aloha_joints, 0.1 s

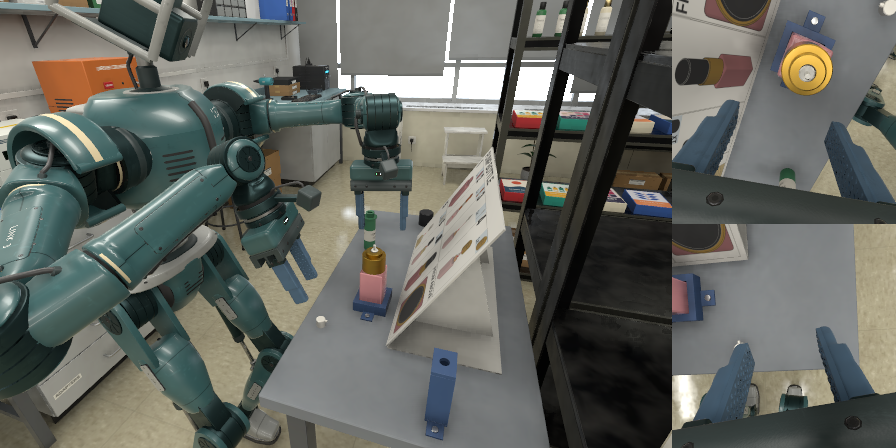R joints 72 47 -63 129 -113 98 61, 424 -151 160, 39 8 -92, 21 -98 1, 51. L joints 93 23 -82 90 -90 96 -12, 487 62 174, 5 -2 -100, -98 -20 -5, 69. Torso joints 394. Base. Camera 654 -551 499, -35 81 -46, 92 39 -3
[1.616, 0.402, -1.435, 1.568, -1.568, 1.681, -0.206, 0.63, 1.256, 0.818, -1.102, 2.244, -1.974, 1.710, 1.070, 0.46, 0.394, 0.000, 0.000, 0.000]

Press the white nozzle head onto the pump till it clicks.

[1.594, 0.512, -1.434, 1.654, -1.602, 1.645, -0.076, 0.63, 1.169, 0.756, -1.189, 2.252, -2.100, 1.643, 1.067, 0.46, 0.394, 0.000, 0.000, 0.000]
